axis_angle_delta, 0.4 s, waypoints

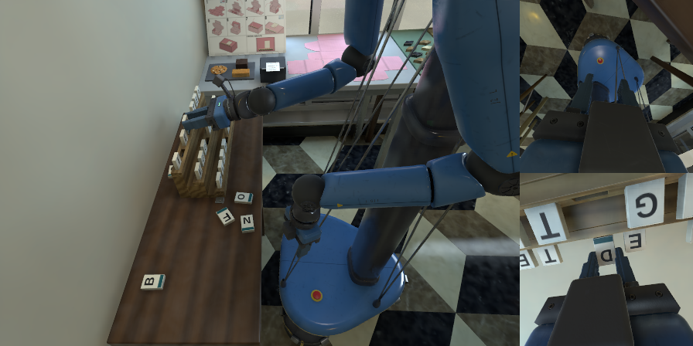R 513 -67 997, 96 8 -26, -9 100 0, 31. L 187 205 804, 7 -1 -100, 49 -87 4, 44. Base. Camera 215 583 1489, 10 -67 -73, -99 -10 -5

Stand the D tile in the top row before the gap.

right position: 0.0 0.0 -1.4; rotation: -0.55 -0.76 -0.34 0.1; gripper: 1.6
left position: 0.0 0.0 0.0
base: 0.0 0.0 0.0
